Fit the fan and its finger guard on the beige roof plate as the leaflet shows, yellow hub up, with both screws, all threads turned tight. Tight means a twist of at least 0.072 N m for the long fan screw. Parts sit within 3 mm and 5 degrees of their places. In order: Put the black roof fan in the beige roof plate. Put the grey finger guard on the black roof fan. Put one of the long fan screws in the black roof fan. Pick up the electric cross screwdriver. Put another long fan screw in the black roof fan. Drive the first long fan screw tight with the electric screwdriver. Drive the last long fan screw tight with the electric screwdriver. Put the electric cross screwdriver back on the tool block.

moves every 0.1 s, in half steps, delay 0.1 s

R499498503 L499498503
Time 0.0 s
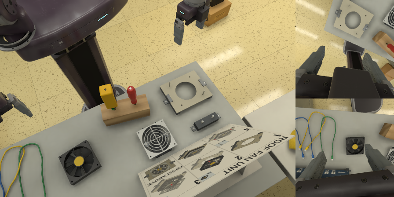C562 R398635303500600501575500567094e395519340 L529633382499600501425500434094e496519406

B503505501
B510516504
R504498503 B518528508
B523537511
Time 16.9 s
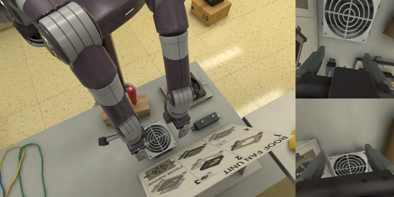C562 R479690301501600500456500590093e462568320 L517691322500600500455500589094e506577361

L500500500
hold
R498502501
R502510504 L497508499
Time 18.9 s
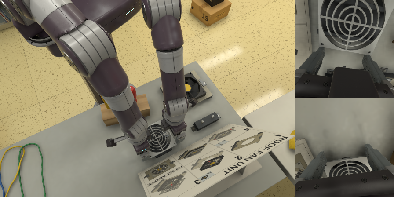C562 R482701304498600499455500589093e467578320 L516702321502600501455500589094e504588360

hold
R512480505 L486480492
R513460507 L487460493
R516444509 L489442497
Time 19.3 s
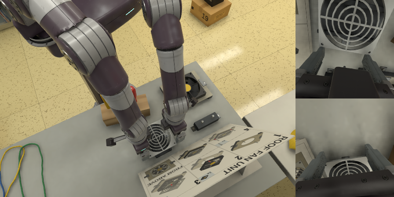C562 R482697304498600499455500589093e466575321 L516698321502600501455500589094e504584360

R521438514503496496500 L491438505497496504500
R534452520503484496500 L496452523497484504500
R545474528502470495500 L501474543497472504500
R551490531502464495500 L505488550496466505500
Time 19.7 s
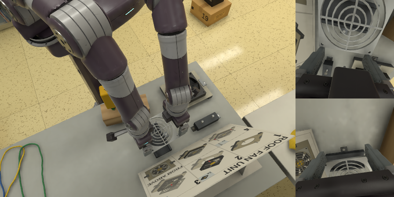C562 R486689307498600499446499584093e468567325 L518689327502600501446500584094e506573362

R555494534502464495500 L505494550496464505500
R554498536503464496500 L504496548497464504500
R553498539502464495500 L503496546497464504500
R553498542503464494500 L502496545497464504500
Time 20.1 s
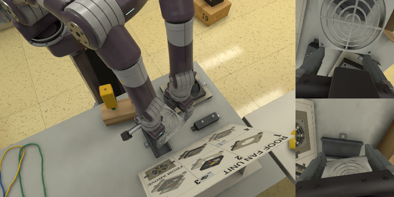C562 R496688313497600499425499566093e473568330 L521689341501600501425500566094e510568366

R555498543503464494500 L503494544496466502500
R554500545503464494500 L504494541496466502500
R554500545503466494500 L503494539496466502500
R553500546503466494500 L504494537496466502500
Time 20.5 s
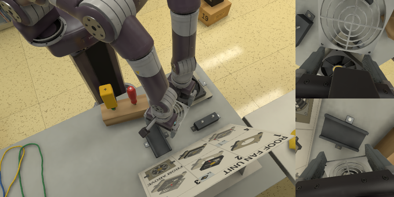C562 R506688319497600499410498544093e478570336 L523689353501600501410500544094e514564370

R553498546503466494500 L503496535496466502500
R549500548504466495500 L501496531496466502500
R549500548504464495500 L502496529496466502500
R547500548503466494500 L504494523497466499500
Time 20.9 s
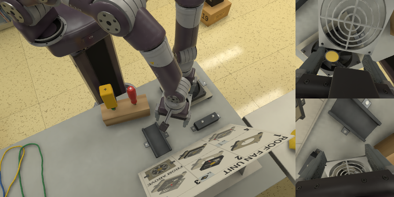C562 R515688326497600499403498522093e482571341 L523689362500600501403500522094e517563372

R545500548503466494500 L504494520497466499500
R545500548504466495500 L505494518497466499500
R546500550504466495500 L507494517497466499500
R542502552504466495500 L506494515497466499500
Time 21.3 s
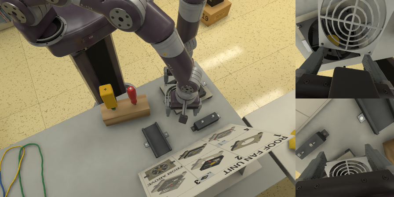C562 R525688334498600498400498496094e486574347 L524690371500600501400500496094e520562374

R540502553505466497500 L508494514497466499500
R540500553504466498500 L509494513496466500500
R537502555504466498500 L511494512496466500500
R534502554505468497500 L512494509495468498500
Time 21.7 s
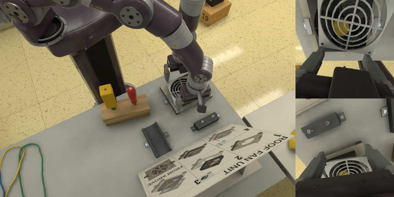C562 R535688342499600497405498470094e490578353 L524690378499600502405500470094e522562379

R525504550506474499500 L510494506494474497500
R510504535506484499500 L510496497495484498500
R497502520
L511496483494500497500
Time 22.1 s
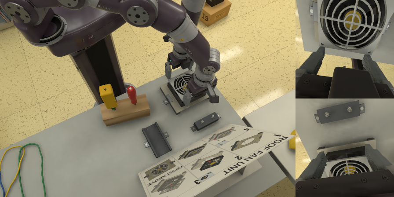C562 R541688349500600497411499455094e492582358 L524690382498600503411500455094e524562382

Le522494474
L509494484
hold
R489508508 L507498480
R488512507 L506500478
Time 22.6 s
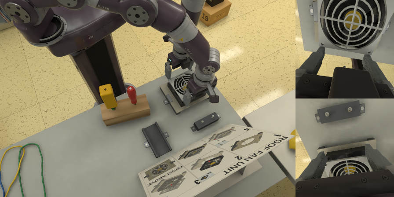C562 R541688349500600498411499455094e492582358 L524689382499600503411500455094e523562382

R488514507 L508502477
R489514508 L509502479
R490514510 L510504481
R491514512 L511506483
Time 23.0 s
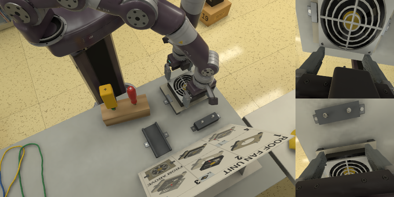C562 R540691348500600498411499455094e492584358 L524691382499600503411500455094e523564381

R491514512 L511506483
R490512510 L510504481
R490508510 L508502482
hold
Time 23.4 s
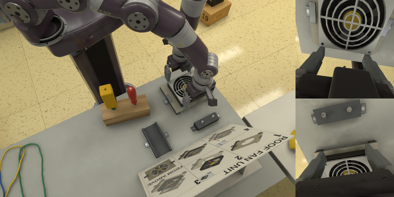C562 R540693348500600498411499455094e492586357 L524693382499600503411500455094e523566380

hold
R495504503 L507494492
R497500495 L502492499
R500490491 L497484504
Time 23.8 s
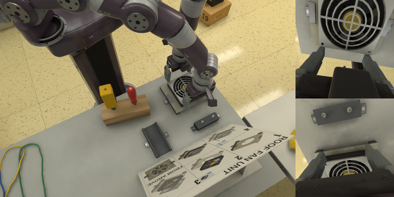C562 R540693348500600499411499455093e492587357 L524693382499600501411500455094e524565381

R500474488502500499471 L495476507
R491452491502502499500 L495482507
R472436495
R451424495500504500500
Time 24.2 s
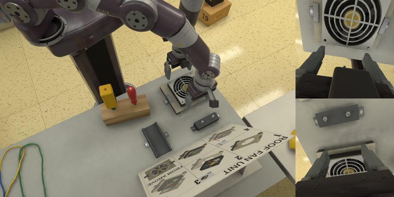C562 R540686346500600500410500456064e491577355 L524689383500600500411500455094e524562382

R433418494500506500500 L498496496500500500460
R424416494501506502500 L502482483500500500460
R424416494499506503500 L509470466500500500460
R421416493499506503500 L519478439500500500470
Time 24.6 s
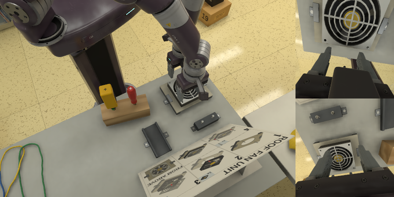C562 R526669345501600500409501459064e482555355 L524687380500600500411499455041e522559382

R420418491e470448500 L528494418e490506482
R417422491502504504500 L532502409
R413426491501506502500 L532502408
R407432492501508502500 L532500405
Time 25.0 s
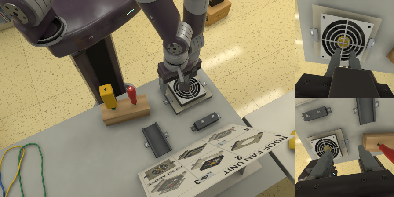C562 R510652343501600500407501463064e467536355 L531686363499600500411500455024e521562377

R402444492500506504500 L532500405
R397456490499506503500 L532500405
R391468489499508503500 L532502408
R387482489502508504500 L530502413
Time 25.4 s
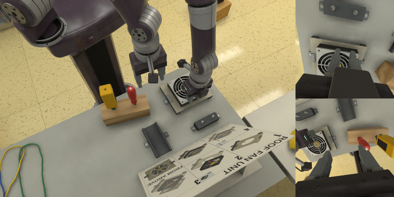C562 R489641342501600499406501467064e451525356 L538686343499600501411500455024e521570372

R389494488502508504500 L528502421
R391502489499508503500e450480496 L521506438
R399506491499506503500e462482493 L514510458
R418512492499504503500 L508508477
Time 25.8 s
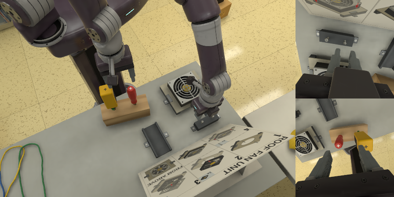C562 R467640340501600500404501473064e439520356 L544688328500600501411500455024e521579368

R443514495499504503500
R471508497
R488504500 L498500501
hold
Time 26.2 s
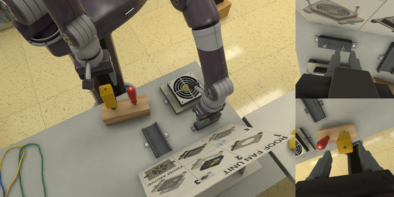C562 R457642339500600500403500475064e437520355 L544688326500600500411500455024e521580368

R497500499
hold
hold
hold
R498500496
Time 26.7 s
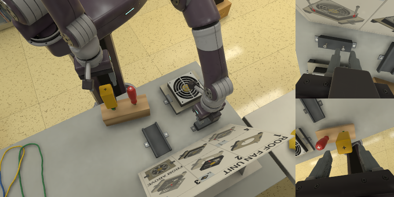C562 R457642339500600500403500475064e437520355 L544689326500600500411500455024e521580368

hold
hold
hold
L500510500
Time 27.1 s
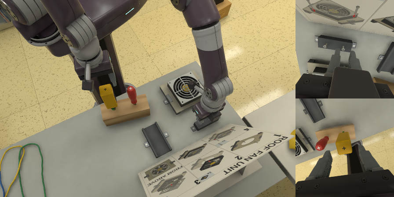C562 R457642339500600500403500475064e437520354 L544689326500600500411500455024e521580368

L503520501
L504524503
L503524501
L500522500
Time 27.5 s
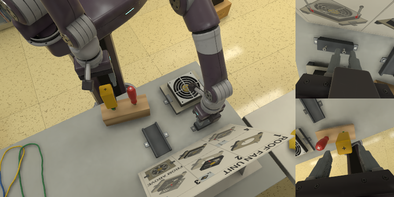C562 R457642339500600500403500475064e437520354 L545693327500600500411500455024e522585368

L499514498
L500506500
hold
hold
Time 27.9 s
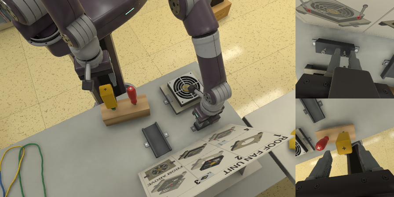C562 R457642339500600500403500475064e437520354 L545695327500600500411500455024e522587368

hold
L497500499500500500477
hold
hold
hold
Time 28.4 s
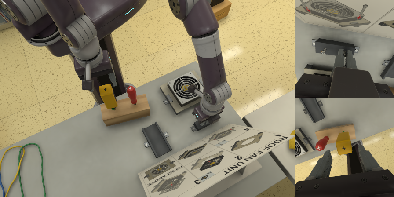C562 R457642339500600500403500475064e437520354 L545696327500600500411500455008e522587368

L500490500
L500472500
L497454499
L496440502
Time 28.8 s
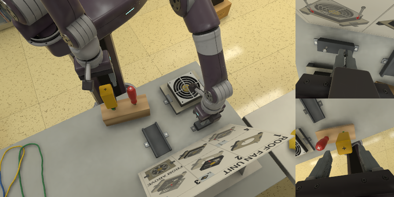C562 R457642339500600500403500475064e437520354 L545690327500600500411500455008e522582368

L487440514
L472450531
L453468551
L441486564
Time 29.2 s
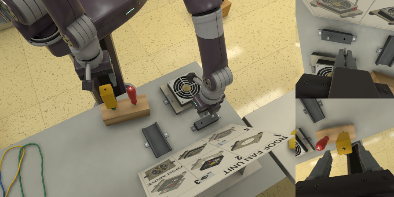C562 R457642339500600500403500475064e437520354 L540680333500600499411500455008e520567371

L440498565
L448502558
L460506547
L469514535
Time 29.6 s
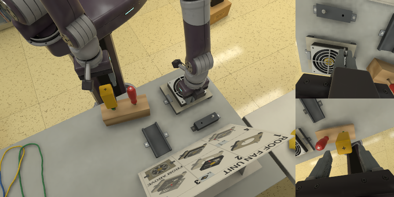C562 R457642339500600500403500475064e437520354 L530680344500600500411500455008e516561373

L481514519
L490506508
hold
hold
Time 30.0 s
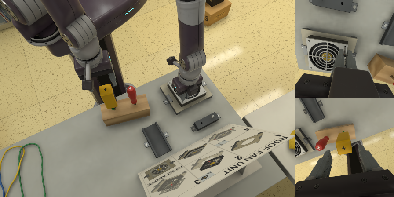C562 R457642339500600500403500475064e437520354 L527682348500600500411500455008e515560373

hold
L499500498
L500502496
L500504496
L501504497
L499506498
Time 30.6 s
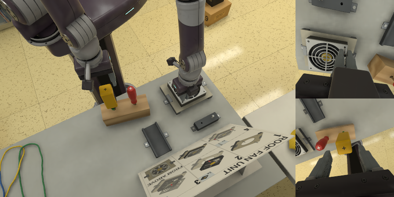C562 R457642339500600500403500475064e437520354 L527683347500600500411500455008e515561373

L499506498
L499506498
L500508500
L498510501
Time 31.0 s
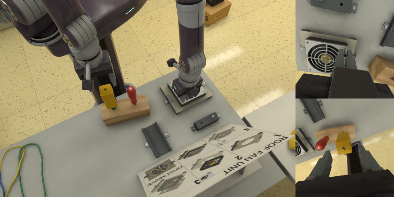C562 R457642339500600500403500475064e437520354 L527684347500600500411500455008e515563372

L497510499
L499510498
L500510500
L500510500
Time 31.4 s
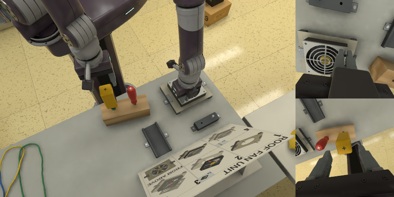C562 R457642339500600500403500475064e437520354 L527686347500600500411500455008e515565372

L497510499
L497512499
L500512500
L500510500
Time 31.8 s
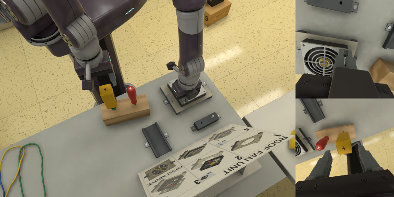C562 R457642339500600500403500475064e437520354 L527689347500600500411500455008e516567371

L499510498
L499508498
L500508500
L500506500
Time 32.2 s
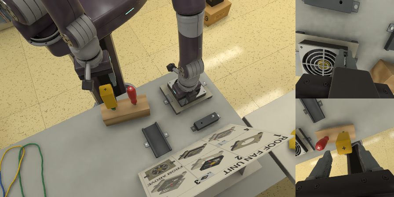C562 R457642339500600500403500475064e437520354 L527691347500600500411500455008e516569371

hold
L500500500
hold
hold
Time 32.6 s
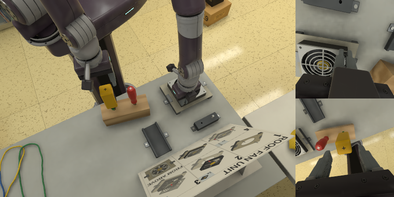C562 R457642339500600500403500475064e437520354 L527691347500600500411500455008e516569371

hold
hold
hold
L500500500499500498512
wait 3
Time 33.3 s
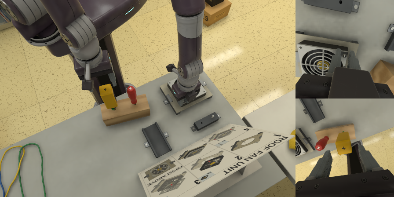C562 R457642339500600500403500475064e437520354 L527691347500600499411500455020e516569371

hold
hold
L514476492
L533458484
L562470468
